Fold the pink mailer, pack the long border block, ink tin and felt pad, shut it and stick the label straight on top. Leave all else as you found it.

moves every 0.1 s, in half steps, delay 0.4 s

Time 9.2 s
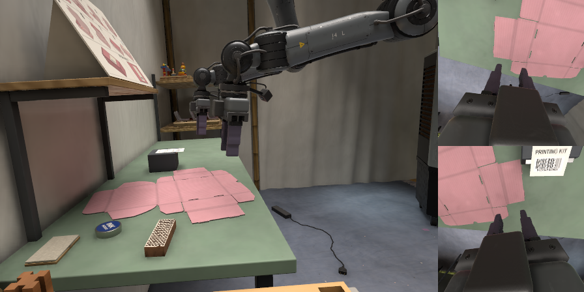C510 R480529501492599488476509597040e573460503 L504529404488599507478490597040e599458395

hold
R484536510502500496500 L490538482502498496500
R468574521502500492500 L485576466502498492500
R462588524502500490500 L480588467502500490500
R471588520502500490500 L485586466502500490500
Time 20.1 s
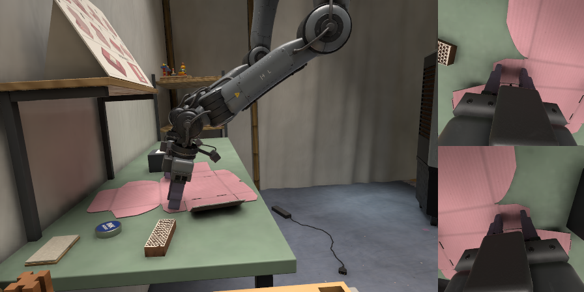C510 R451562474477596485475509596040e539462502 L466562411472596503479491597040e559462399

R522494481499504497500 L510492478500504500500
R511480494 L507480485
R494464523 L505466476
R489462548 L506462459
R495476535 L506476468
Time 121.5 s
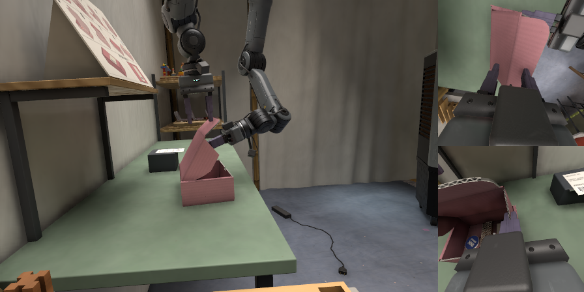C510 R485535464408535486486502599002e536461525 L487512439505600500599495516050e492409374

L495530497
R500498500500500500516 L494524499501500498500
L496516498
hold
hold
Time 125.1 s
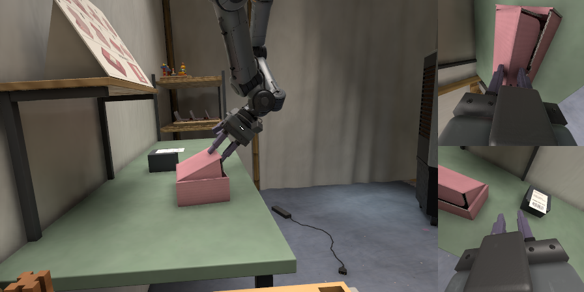C510 R494528501414544475454454576028e546444566 L495539440429569488568572511032e507436394

R460506539556484508500 L515504505511500437500e491482423
R456504533556486508500 L514506502512500441500
R449502525551486508500e473502492 L515514505509502456500
R449502516543488507500e471504491 L516524503505500469500
R455502508524492505500 L514532504503500484500
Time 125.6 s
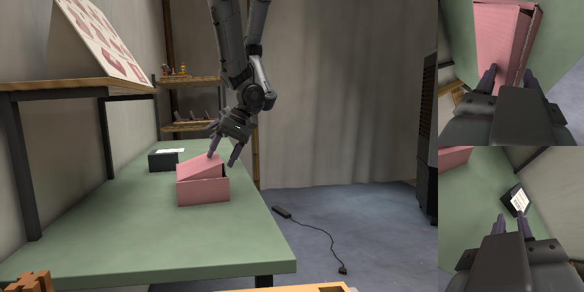C510 R486529514413548486450420533028e542440570 L498542441458590493589543515060e504432388

R466502502 L508536502
R482500501 L504524500
R496500500
hold
hold
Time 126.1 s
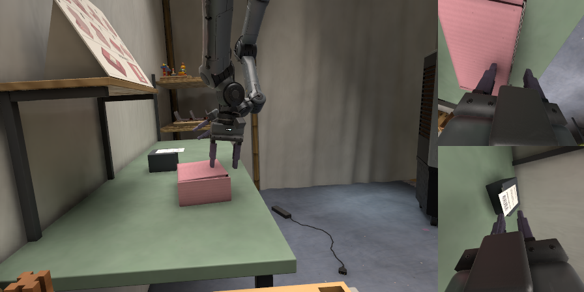C510 R473530519412547494453412497028e535440569 L501547441486599498598514516060e504432382

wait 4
R488540503 L502490501
R470576504 L503474499
R451570497 L496464494501494498500
R440544497 L494462489501486498460e491484481
R450522499501500498500 L491460481503466497460e497488468
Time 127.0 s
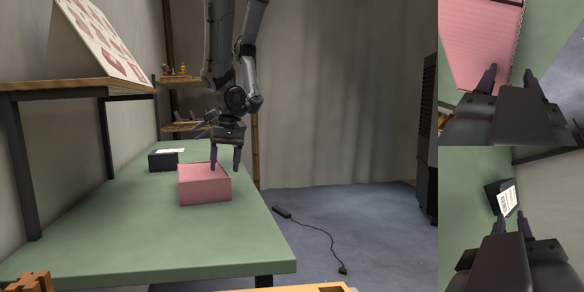C510 R472530519412547494453412497028e535440569 L501549441485599498598515516060e505433382

R469510501 L488460468504444495460e508494453
R487506499 L487464457505434494500e514498445
L486470454505434494500
L482476452505434494500
L481480450505434494500
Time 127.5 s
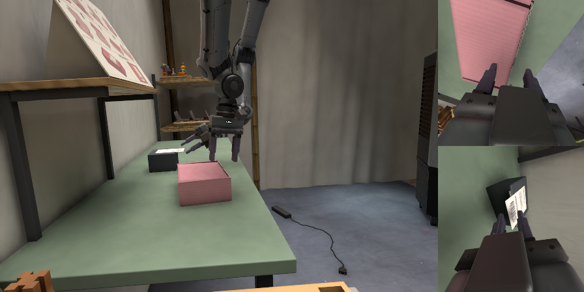C510 R458544519412547494453412497028e531447558 L500539438488599498593512534060e504430373

L482482448505434494500
L484484449505436494460e521492450
L485488456504444495470e517490459
L486492467503458497500
L494498484503476499500
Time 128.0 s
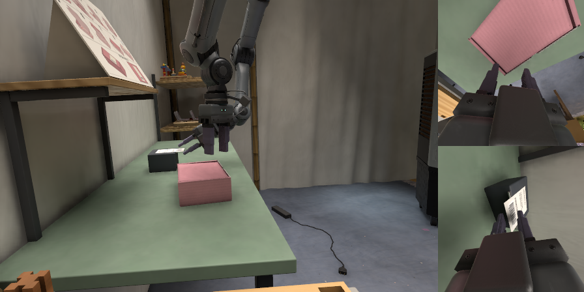C510 R458545519412547494453412497028e531447557 L496532426495600497560505580044e509430361

L498500495
hold
hold
hold
hold
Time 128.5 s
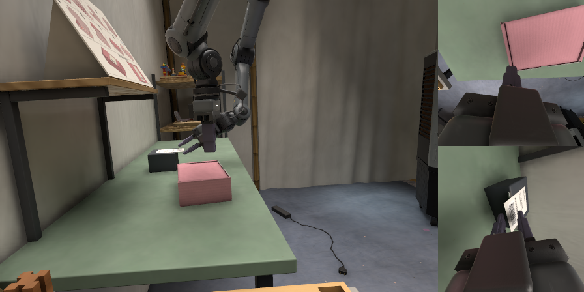C510 R458545519412547494453412497028e531447557 L493529416500600500519500598000e513429351

R500500500500500500496
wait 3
R500500500500500500496
hold
R500500500500500500496
hold
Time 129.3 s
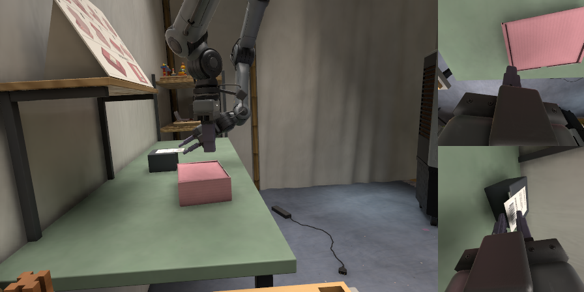C510 R458545519412547494453412497024e531447557 L492529416500600500518500598000e513429351

R500500500500500500496
hold
R500500500500500500497
hold
R500498500500500500497
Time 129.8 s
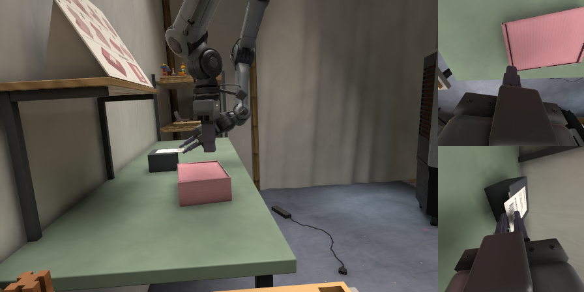C510 R458545519412547494453412497016e531447557 L492529416500600500519500598000e513429351

hold
hold
hold
R502496501500500500497
R509486500
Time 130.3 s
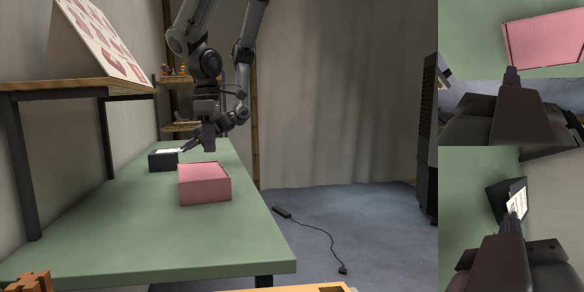C510 R458545519412547494453412497004e531447558 L493529416500600500519500598000e513429351

R520474500
R539460501e499472539
R556448493
R553440476
R554450450498498504500
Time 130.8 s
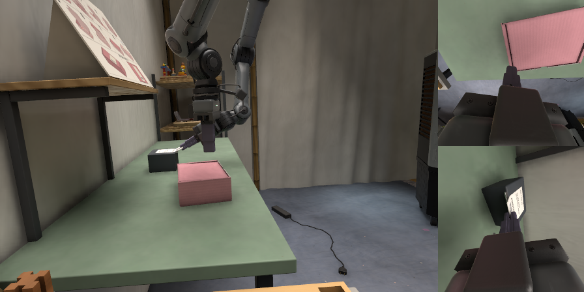C510 R457542519411545494455411497001e531446559 L492529416500600500519500598000e513429351

R557468429499496506500
R550482415499496511500e541542459
R542490409499496513500e559550448
R536494407499496511500e569548441
R532498407498496510500e572544434
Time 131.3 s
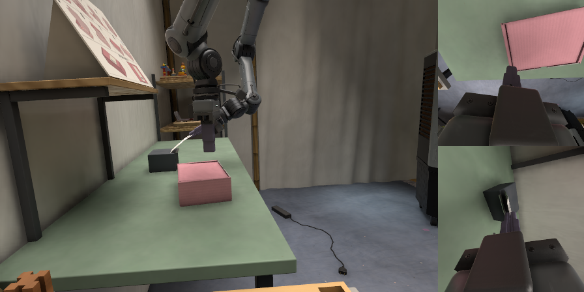C510 R470529513412546493454411497000e534441566 L492529416500600500519500598000e513429351

R527502407498496510500e567540425
R526504406499496511500e550536420
R524504405499496511500e544532414
R522506404498496510500e535528410
R522510404498496510500
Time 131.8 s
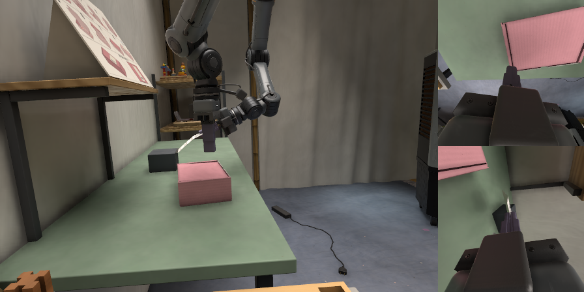C510 R481526489408538489462407496000e549453552 L492529416500600500519500598000e513429351

R518510405498496508500e524516401
R514510412499498506500e532508407
R513514429e531502418
R510512454e519498445
R502504481
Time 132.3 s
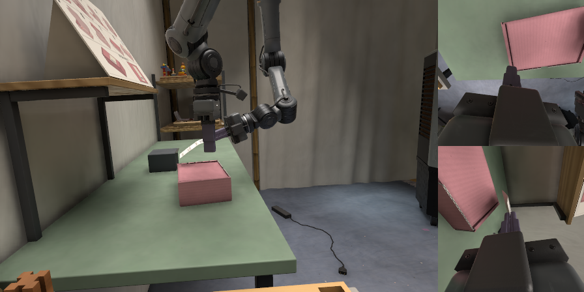C510 R488528463405528485472404496000e560461528 L493529416500600500519500598000e513429351

hold
hold
hold
R504512500 L482500529500492500500
R506526501 L462502558500484500500
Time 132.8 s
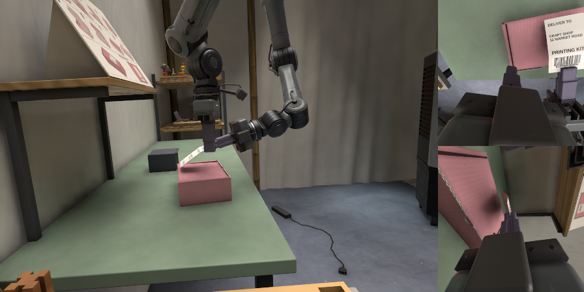C510 R490530446405525485475403496000e565462510 L492529416500600500519500598000e513429351

R507530503 L455506569500480500500
R510530502 L456510566500480500500
R511528501 L457516564500480500500
R510526502 L458522562500480500500e480508577
R505526503 L461534555500480500500e486508577
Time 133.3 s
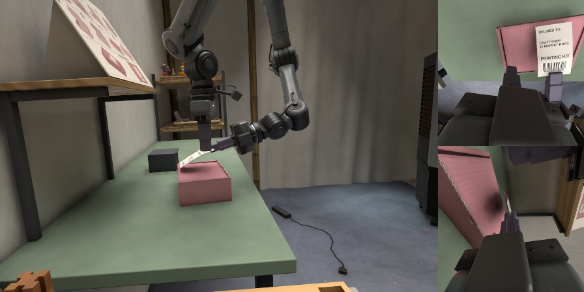C510 R491533446405526485475403496000e565462507 L488529422500600500513500599000e511430357

R504522502 L467546547500480500500
R503512499 L479550530500484500500
L491546516502488501500
R500502500 L496540505
R500500500500500500512 L500534500499498502500
